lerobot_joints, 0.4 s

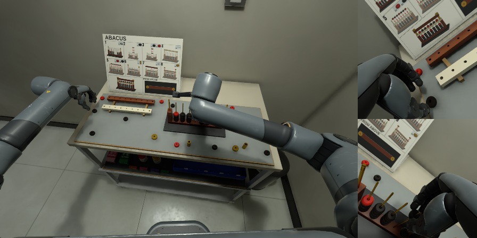R joints 42 43 -56 115 23 -88 77, 573 -89 148, 1 0 -100, 99 -15 1, 17, tips 17 28 124, 25 62 125, 6 62 124, -13 41 61. L joints 29 54 -28 76 58 -50 5, 672 420 70, 1 0 -100, -99 15 -1, 34, tips 17 -22 124, 26 -72 124, 6 -72 124, -13 -40 67. Torso joints 687. Camera 125 -2 635, 62 -2 -79, -3 -100 0
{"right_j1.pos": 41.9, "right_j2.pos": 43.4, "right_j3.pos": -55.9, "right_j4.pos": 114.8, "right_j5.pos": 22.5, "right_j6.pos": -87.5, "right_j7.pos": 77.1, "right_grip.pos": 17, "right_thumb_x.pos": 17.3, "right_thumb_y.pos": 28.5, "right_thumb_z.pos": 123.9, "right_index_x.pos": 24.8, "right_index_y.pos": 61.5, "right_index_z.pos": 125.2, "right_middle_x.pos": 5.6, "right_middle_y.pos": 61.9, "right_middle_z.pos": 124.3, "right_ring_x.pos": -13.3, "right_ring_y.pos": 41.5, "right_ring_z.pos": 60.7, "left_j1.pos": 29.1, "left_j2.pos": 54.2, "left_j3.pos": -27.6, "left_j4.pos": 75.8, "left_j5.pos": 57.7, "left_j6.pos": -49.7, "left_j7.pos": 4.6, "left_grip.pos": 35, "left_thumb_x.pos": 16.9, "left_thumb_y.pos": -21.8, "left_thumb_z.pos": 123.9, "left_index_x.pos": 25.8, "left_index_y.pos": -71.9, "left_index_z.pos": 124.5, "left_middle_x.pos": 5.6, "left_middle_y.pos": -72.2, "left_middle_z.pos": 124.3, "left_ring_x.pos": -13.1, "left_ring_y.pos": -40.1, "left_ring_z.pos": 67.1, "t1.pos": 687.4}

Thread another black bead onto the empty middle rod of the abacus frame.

{"right_j1.pos": 41.0, "right_j2.pos": 43.2, "right_j3.pos": -56.6, "right_j4.pos": 113.9, "right_j5.pos": 21.3, "right_j6.pos": -86.1, "right_j7.pos": 77.4, "right_grip.pos": 2, "right_thumb_x.pos": 17.3, "right_thumb_y.pos": 33.5, "right_thumb_z.pos": 122.9, "right_index_x.pos": 24.9, "right_index_y.pos": 58.0, "right_index_z.pos": 124.3, "right_middle_x.pos": 5.6, "right_middle_y.pos": 60.2, "right_middle_z.pos": 123.4, "right_ring_x.pos": -13.3, "right_ring_y.pos": 41.5, "right_ring_z.pos": 61.5, "left_j1.pos": 29.1, "left_j2.pos": 54.1, "left_j3.pos": -27.7, "left_j4.pos": 75.7, "left_j5.pos": 57.7, "left_j6.pos": -49.6, "left_j7.pos": 4.5, "left_grip.pos": 34, "left_thumb_x.pos": 17.0, "left_thumb_y.pos": -23.7, "left_thumb_z.pos": 123.9, "left_index_x.pos": 25.8, "left_index_y.pos": -71.0, "left_index_z.pos": 124.5, "left_middle_x.pos": 5.6, "left_middle_y.pos": -71.2, "left_middle_z.pos": 124.3, "left_ring_x.pos": -12.9, "left_ring_y.pos": -40.4, "left_ring_z.pos": 66.7, "t1.pos": 687.4}
